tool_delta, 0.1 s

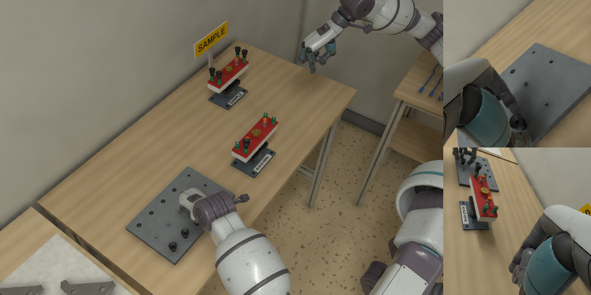R 315 885 1146, 0 100 0, -97 0 -24, 0, tips 29 54 100, 26 60 154, 9 55 93. L -77 1079 664, -2 100 3, 62 3 -78, 19, tips 21 -30 153, 23 -86 155, 8 -54 93. Camera 1123, 0 75 66, 100 0 0

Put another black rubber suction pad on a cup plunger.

R500500500t500501501i500499500m500500500 L500500500500500500493t500496500i500507500m500500500
